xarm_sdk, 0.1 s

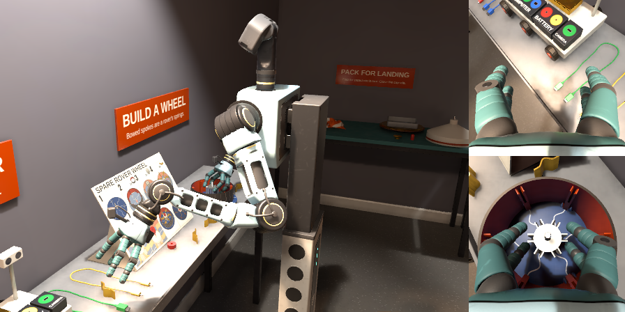R 348 -259 58, 32 55 -77, 87 -50 1, 57, tips 19 -37 131, 19 37 131, -19 38 131, -19 -37 131. L 270 581 176, 33 58 -74, 74 -65 -17, 112, tips 19 66 131, 19 -66 131, -19 -66 131, -19 66 131. Base. Camera -326 1339 762, 32 -90 -30, -94 -34 2
right.set_servo_cartesian([348.3, -258.8, 58.2, 179.5, -39.3, 60.4])
right.set_gripper_position(435)
right.move_thumb(18.7, -36.6, 130.7)
right.move_index(18.6, 36.7, 130.7)
right.move_middle(-18.6, 38.2, 130.6)
right.move_ring(-18.6, -37.1, 130.9)
left.set_servo_cartesian([269.5, 581.4, 175.8, -166.8, -40.3, 40.2])
left.set_gripper_position(850)
left.move_thumb(18.6, 66.0, 131.1)
left.move_index(18.6, -66.1, 131.0)
left.move_middle(-18.6, -66.1, 131.0)
left.move_ring(-18.6, 66.0, 131.1)
base.move(0.0, 0.0, 0.0)

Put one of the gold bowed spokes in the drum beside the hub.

right.set_servo_cartesian([348.3, -258.9, 58.4, 179.5, -39.4, 60.4])
right.set_gripper_position(398)
right.move_thumb(18.7, -34.5, 131.0)
right.move_index(18.6, 34.4, 130.8)
right.move_middle(-18.6, 34.5, 130.6)
right.move_ring(-18.6, -34.8, 130.9)
left.set_servo_cartesian([269.4, 581.7, 175.8, -166.8, -40.3, 40.2])
left.move_thumb(18.6, 66.1, 131.0)
left.move_index(18.6, -66.2, 131.0)
left.move_ring(-18.6, 66.2, 131.0)
base.move(0.0, 0.1, 0.0)
